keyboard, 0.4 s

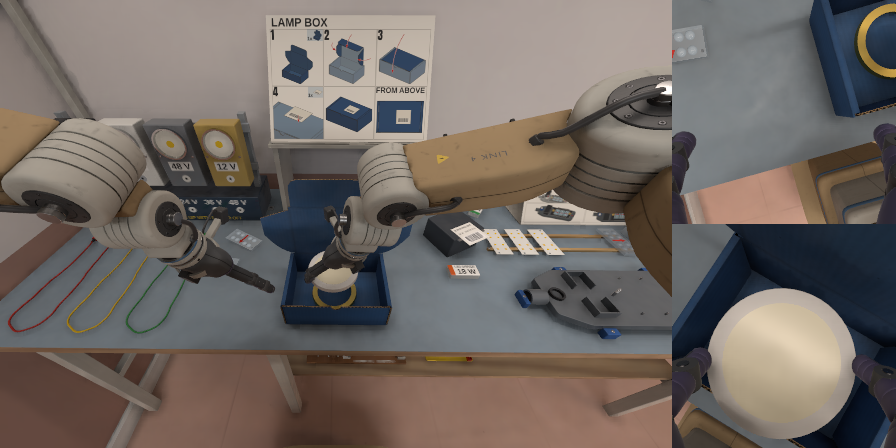R -2 434 346, -21 90 38, 88 0 47, 102, tips 0 -61 147, 0 57 147. L -200 406 294, 9 94 33, 97 0 -25, 126, tips 0 75 146, 0 -74 147. Base. Head 0 41. Camera 1369, 0 66 75, 100 0 0

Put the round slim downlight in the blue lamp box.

R> d1 f47 w19 x15
